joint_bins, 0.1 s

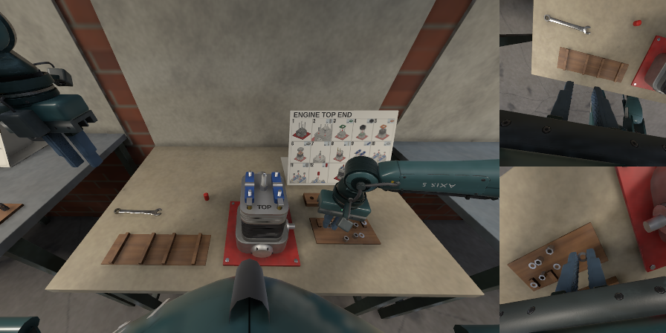R joints 99 58 -119 121 -97 70 78, 373 -240 71, 1 0 -100, 25 97 0, 14. L joints 107 70 -80 111 107 -112 -135, 375 332 316, -1 0 -100, 0 -100 0, 29. Torso joints 351. Base. Head 0 41. Camera 114 0 527, 75 0 -66, 0 -100 0

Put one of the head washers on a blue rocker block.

143 125 128 130 142 134 126 1 128 128 128 128 128 128 128 67 127 128 128 128 128 128
